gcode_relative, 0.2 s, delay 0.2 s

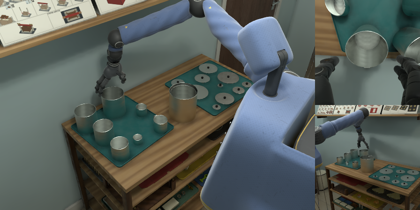R 974 -171 1035, 28 -4 -96, 18 98 1, 145, tips 0 -85 176, 15 83 178, -15 83 178. Base. Camera -160 812 2081, 49 -61 -63, -78 -62 -1

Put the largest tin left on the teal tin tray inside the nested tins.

G91 G1 X-0.5 Y-0.5 Z0.0 A0.0 B0.0 C0.0 S145.0
